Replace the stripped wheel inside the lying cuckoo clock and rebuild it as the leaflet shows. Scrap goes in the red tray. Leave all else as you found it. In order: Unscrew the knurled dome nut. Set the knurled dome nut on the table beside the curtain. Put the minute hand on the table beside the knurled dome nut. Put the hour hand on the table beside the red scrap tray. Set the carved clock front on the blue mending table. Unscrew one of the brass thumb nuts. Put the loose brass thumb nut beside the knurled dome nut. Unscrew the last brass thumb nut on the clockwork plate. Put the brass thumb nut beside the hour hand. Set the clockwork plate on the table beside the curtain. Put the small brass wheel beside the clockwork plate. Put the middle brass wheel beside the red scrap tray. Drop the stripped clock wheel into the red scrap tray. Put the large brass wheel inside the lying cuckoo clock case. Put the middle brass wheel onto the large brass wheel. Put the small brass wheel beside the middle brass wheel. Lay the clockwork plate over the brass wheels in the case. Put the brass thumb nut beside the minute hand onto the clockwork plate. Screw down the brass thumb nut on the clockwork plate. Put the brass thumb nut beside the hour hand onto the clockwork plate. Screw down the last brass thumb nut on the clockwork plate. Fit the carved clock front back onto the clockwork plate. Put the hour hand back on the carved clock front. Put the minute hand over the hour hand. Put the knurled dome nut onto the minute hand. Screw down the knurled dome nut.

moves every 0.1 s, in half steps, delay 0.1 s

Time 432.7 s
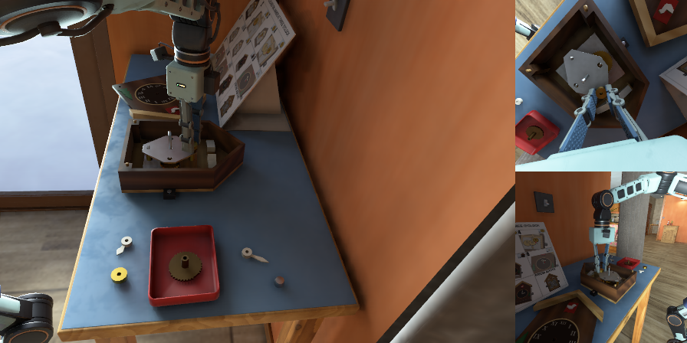C542 R478618405500600500547500588022e457518325

R502500501499608498500
R502500501500588500500
R502500501500562500500e492486506
R500500500500534500500
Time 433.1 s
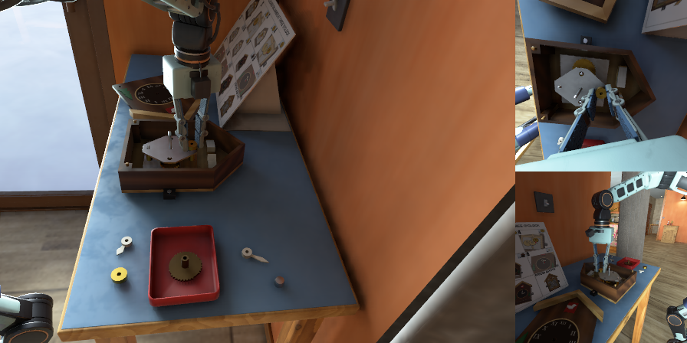C542 R478618405500600500591500541022e455514327

hold
hold
R500500500500476500515
R500500500500450500512e506512493
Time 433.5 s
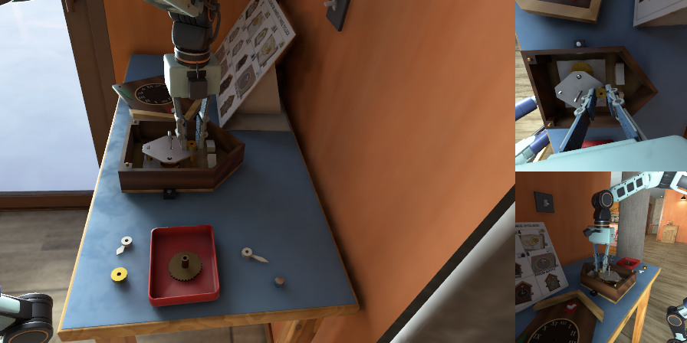C542 R478618406500600500590500543023e455514327

R500500500500422500500
R500500500500402500500e514524487
R500500500500392500500
R501502498500390500500e514526487
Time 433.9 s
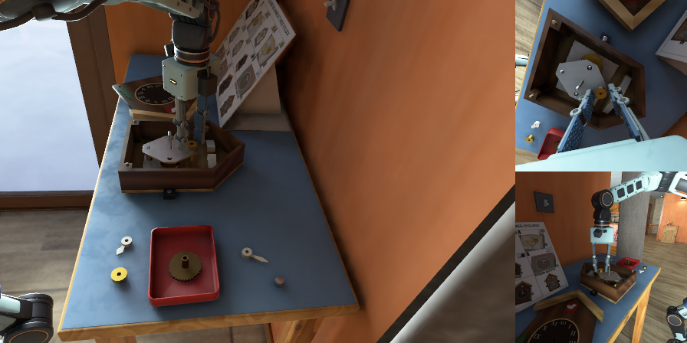C542 R478618406500600500543500590034e457519325

R500500500500390500500
R500500500500388500500e511526490
R500500500500388500500
R500500500500390500500e510524492
